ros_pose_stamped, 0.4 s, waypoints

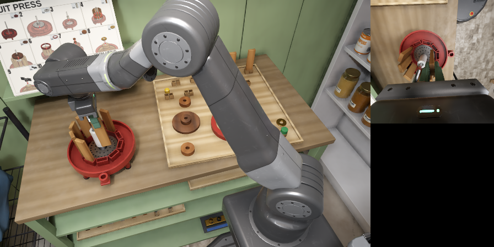R 443 447 233, 0 0 -100, -100 2 0, 11. Base. Camera -163 300 833, 64 -14 -75, -27 -96 -5
pose: {position: {x: 0.4430, y: 0.4466, z: 0.2329}, orientation: {x: 0.701, y: -0.713, z: 0.003, w: 0.001}}
gripper: {position: 0.0108}
base: {forward: 0.0000, left: 0.0000, turn_left: 0.000}

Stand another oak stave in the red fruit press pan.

pose: {position: {x: 0.4186, y: 0.4759, z: 0.2016}, orientation: {x: 0.701, y: -0.713, z: 0.000, w: 0.000}}
gripper: {position: 0.0000}
